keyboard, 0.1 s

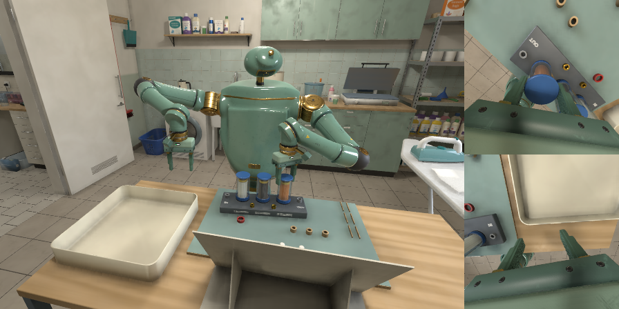R -204 431 865, -1 100 -3, -100 -1 5, 70. L 213 477 843, 0 100 -1, -91 0 -42, 57. Base. Camera 1479, 0 40 92, 100 0 0

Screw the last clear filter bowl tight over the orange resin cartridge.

R> d4 s2 q3 L> x3
